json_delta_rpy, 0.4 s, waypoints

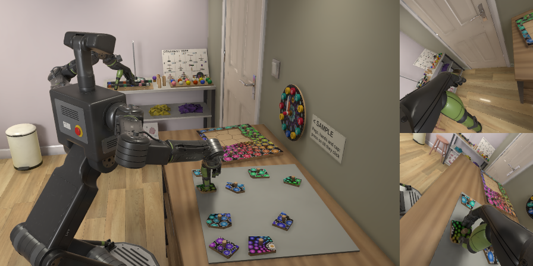R 187 -466 31, 0 0 -100, 77 64 0, 25, tips 15 26 124, 24 66 125, 6 67 125, -10 40 66, -21 39 60. L 411 269 235, 0 0 -100, -100 0 0, 96, tips 15 12 123, 21 -106 124, 4 -106 125, -13 -107 122, -28 -104 102. Base. Camera -718 -1185 748, 70 59 -40, 64 -77 0

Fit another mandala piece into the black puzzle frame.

{"right": {"position": {"x": 0.0, "y": -0.1, "z": 0.3}, "grip": 0.08, "thumb": {"thumb_x": 0.0, "thumb_y": 9.0, "thumb_z": 0.1}, "index": {"index_x": 0.0, "index_y": -5.0, "index_z": 0.0}, "middle": {"middle_x": 0.0, "middle_y": -9.2, "middle_z": 0.2}, "ring": {"ring_x": -0.1, "ring_y": 0.0, "ring_z": -0.6}, "little": {"little_x": 0.3, "little_y": -0.1, "little_z": 0.1}}, "left": {"position": {"x": 0.1, "y": -0.1, "z": 0.0}}, "base": {"forward": 0.0, "left": -0.1, "turn_left": 0.0}}
